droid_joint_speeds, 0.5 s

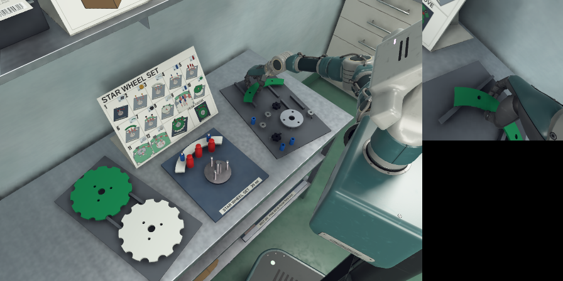R joints 31 63 -50 54 87 -27 -12, 534 -564 801, 0 -1 -100, 99 -16 0, 30, tips 15 23 124, 24 68 125, 8 68 125, -10 42 56, -22 42 51. Torso joints 781. Base. Camera 147 420 1812, 31 -51 -80, -85 -53 1

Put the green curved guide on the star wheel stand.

[0.01, 0.10, 0.00, 0.14, -0.07, -0.05, 0.14, 0.84, 0.000, 0.000, 0.000, 0.000, 0.000, 0.000, 0.000, 0.000, 0.000, 0.000, 0.000, 0.000, 0.000, 0.000, 0.000, 0.000, 0.000, 0.000, 0.000]
